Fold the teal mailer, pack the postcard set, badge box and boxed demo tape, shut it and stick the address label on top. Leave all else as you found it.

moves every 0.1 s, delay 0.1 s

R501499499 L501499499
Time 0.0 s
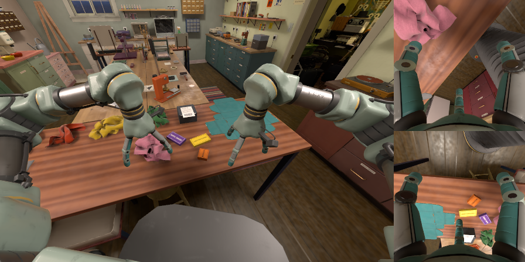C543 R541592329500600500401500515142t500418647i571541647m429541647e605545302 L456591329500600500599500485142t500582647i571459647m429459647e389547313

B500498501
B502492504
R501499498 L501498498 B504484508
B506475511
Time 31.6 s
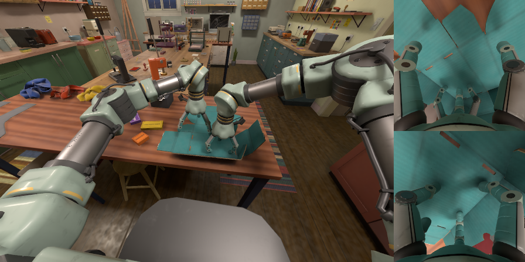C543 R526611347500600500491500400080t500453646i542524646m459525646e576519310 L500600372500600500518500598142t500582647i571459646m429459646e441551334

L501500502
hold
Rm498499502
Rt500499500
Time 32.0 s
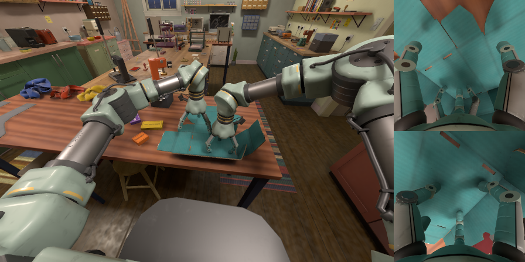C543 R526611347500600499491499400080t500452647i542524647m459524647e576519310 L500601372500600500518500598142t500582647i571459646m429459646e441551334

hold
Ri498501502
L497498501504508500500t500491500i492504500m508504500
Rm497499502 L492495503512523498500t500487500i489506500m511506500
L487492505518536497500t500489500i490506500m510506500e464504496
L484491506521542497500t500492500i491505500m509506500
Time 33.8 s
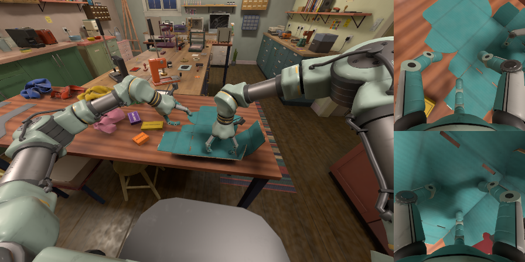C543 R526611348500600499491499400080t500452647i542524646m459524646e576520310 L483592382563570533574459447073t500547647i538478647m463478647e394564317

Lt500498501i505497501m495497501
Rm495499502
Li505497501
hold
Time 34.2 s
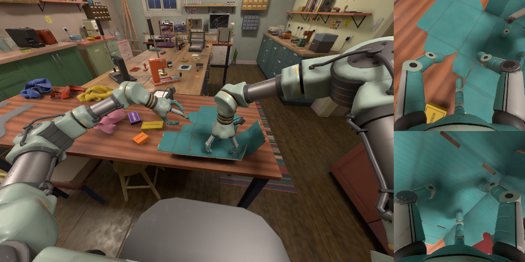C543 R526611348500600499491499400080t500452647i542524647m459524646e576520310 L482595383569567529564463433069t500544647i536479646m464479646e393567316

hold
Rt500499501
hold
Rm494499502 L502500499
Rt500498500i496501501
L501500500
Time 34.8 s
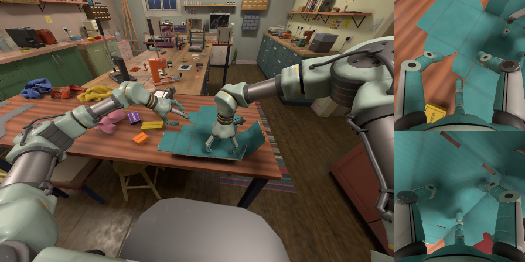C543 R526611348500600500491500400080t500452647i542524647m459524647e576520310 L482595383569567529564463433072t500544647i538478647m462478647e393567316

hold
hold
L501512505
L501524509500500501500
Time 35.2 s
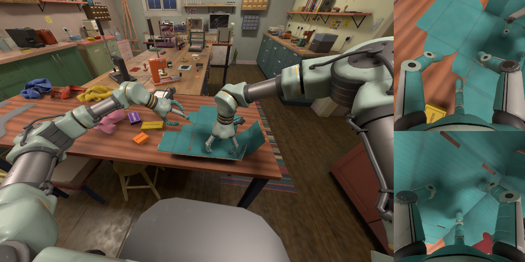C543 R526611348500600499491499400080t500452647i542524646m459524647e576520310 L482595383569567529564463433072t500544647i538478647m462478647e393567316

Ri496502501 L501528508
L501520504
L504511500
L507505499
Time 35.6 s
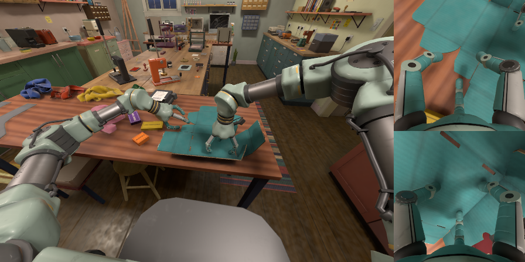C543 R526611347500600499491499400080t500452647i542524646m459524647e576520310 L482604385568567529565463433072t500544647i538478647m462478647e395572316

Rm493500501 L510501499
L509500499
L506499499
hold
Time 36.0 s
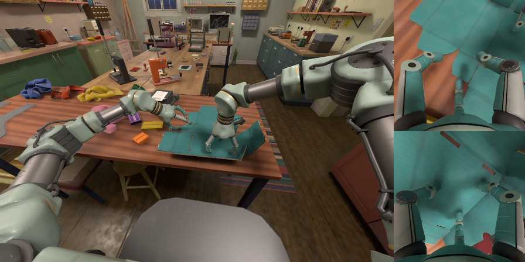C543 R527611348500600499491499400080t500452647i542524646m459524646e576520310 L485604385568568529565463433072t500544647i538478647m462476646e397572317

Rm493500502 L504498500m500502500
L503496500m500503500
L503493500m500504500
Ri496501502 L503490500
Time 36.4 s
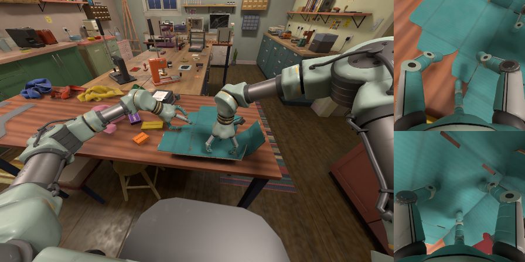C543 R527611348500600499491499400080t500452647i542524646m459524646e576520310 L485603385568568529565464433074t500544647i538478647m460475647e397571317

L505486499m502506500
L507484499
L511481499m503507500
L516480498m503508500
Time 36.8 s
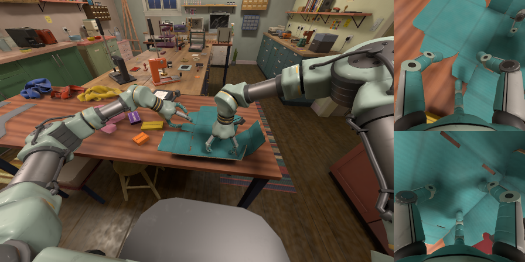C543 R527611347500600499491499400080t500452647i542524646m459524646e576520310 L486599385568568529565464433074t500544647i538478647m460475647e397569318

Rm492500502 L523480497500500499500m504509500
L529482496
Rm492500502 L535488496m503509500
L537494496
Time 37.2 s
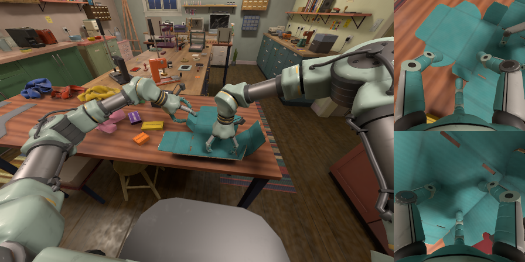C543 R527611348500600499491499400080t500452647i542524647m459524646e576520311 L494591384567568529565464433067t500544647i538478647m468483645e403565322

Ri495502501 L538502497498500502500m495501501
Rm492500502 L538509497497500506500m493498502
L537518498496500509500m492496502
L533525498496499510500m491494502
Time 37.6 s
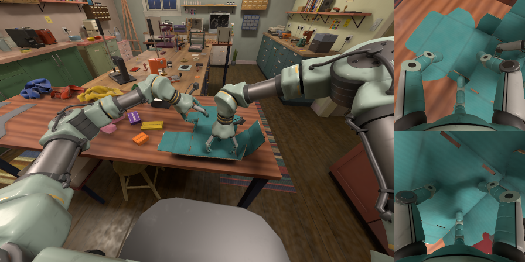C543 R526611348500600499492499400080t500452647i542524646m459524647e576520310 L507594382563573527567466434068t500544647i538478647m465484646e413563328

Rm492500502 L527527498496499508500m493495501
L520527498497500506500m495495501
L512520499
Ri496501502 L504509500m498497500
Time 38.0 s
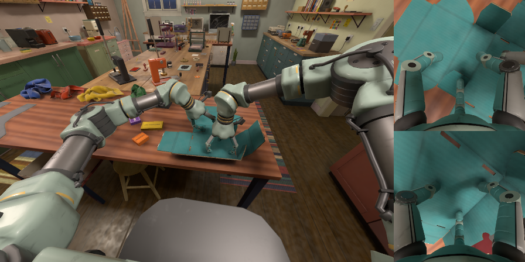C543 R526611347500600499492499400080t500452647i542524646m458524647e576520310 L515602382557579524570469436073t500544647i538478647m459479647e421563330

L496494501501500499500m498497500
L489482502m498497500
Rm491501501 L482469503
L477462503500500501500
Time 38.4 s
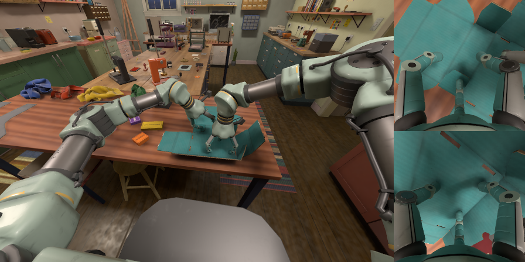C543 R526611347500600499492499400080t500452647i542524647m459524647e576520310 L513599382557578525570469435074t500544647i538478647m460477647e421563330

Rt500500501 L471462503m501500500
L469467504499500501500m502501500e482484494
L477480503m502502500
Ri496501501
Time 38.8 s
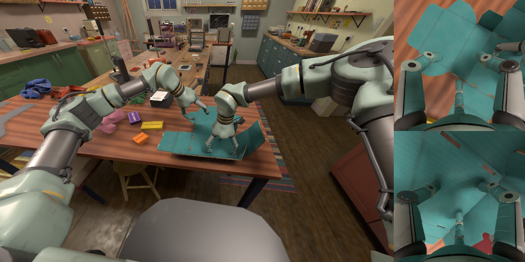C543 R526611348500600500492500400080t500452647i541524647m458524647e576519310 L503586383556579525570470436073t500544647i538478647m460477647e415554329

Rt500500499 Lm501501500
L501499500
hold
hold
